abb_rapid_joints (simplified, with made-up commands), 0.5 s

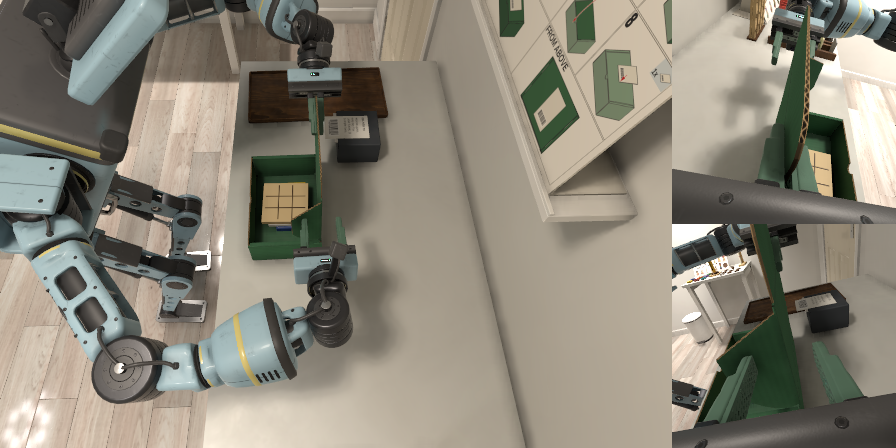R joints 111 59 -74 76 -23 77 -82, 570 -262 188, -3 97 -24, 100 3 0, 55. L joints 127 27 -82 87 -51 46 -41, 568 -54 232, 2 -89 -46, -100 -2 0, 3. Torso joints 317. Base. Camera 554 -652 898, 5 48 -87, 100 -5 3
T_ROB_R: MoveAbsJ [111.3,58.8,-73.9,76.5,-23.0,76.8,-82.0], v10, fine, tool0;
T_ROB_R: g_MoveTo 55.2;
T_ROB_L: MoveAbsJ [126.6,27.4,-82.2,87.1,-51.0,46.1,-40.9], v10, fine, tool0;
T_ROB_L: g_MoveTo 2.6;
Set_torso [317.4];
Set_base [0.0,0.0,0.0];

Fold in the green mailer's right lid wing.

T_ROB_R: MoveAbsJ [106.7,55.4,-71.5,82.9,-17.0,66.9,-83.2], v150, fine, tool0;
T_ROB_R: g_MoveTo 29.4;
T_ROB_L: MoveAbsJ [127.4,27.6,-83.2,87.9,-52.2,44.7,-39.1], v10, fine, tool0;
T_ROB_L: g_MoveTo 0.0;
